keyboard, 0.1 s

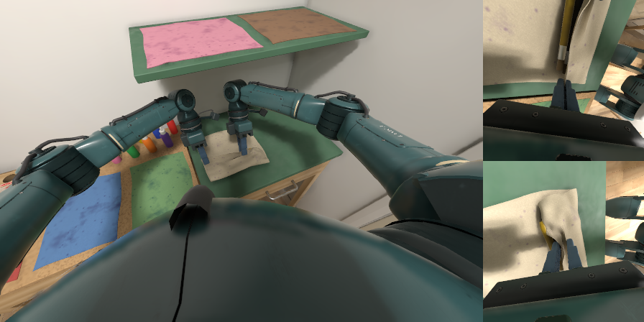R 6 467 385, 11 92 -39, 36 -40 -84, 15. L -128 465 339, 21 91 -35, 35 -41 -84, 2. Base. Head -13 54. Camera 1308, 0 81 59, 100 0 0

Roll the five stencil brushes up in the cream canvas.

R> r1
